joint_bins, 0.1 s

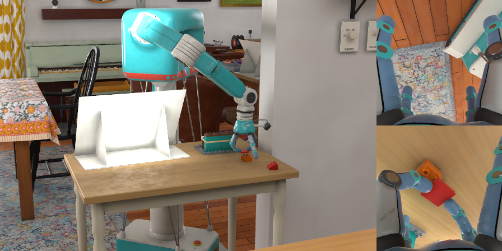R joints 65 51 -98 85 -99 54 4, 452 -298 781, -1 -1 -100, -68 -73 1, 26, tips 0 -21 111, 87 0 116, 0 19 111, -80 0 120. L joints -38 7 2 47 64 -14 97, -131 349 475, 7 -3 -100, 97 -22 8, 126, tips 0 73 123, 73 0 123, 0 -73 123, -73 0 123. Torso joints 513. Base. Camera 941 -2167 1339, -35 91 -23, 93 36 0

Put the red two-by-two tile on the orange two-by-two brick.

128 124 128 125 128 128 130 23 128 128 128 128 128 128 128 128 128 128 128 128 128 128 128 128 128 128 128 255 128 128 128 128 128 128 128 128 128 128 128 128 128 128 128 128
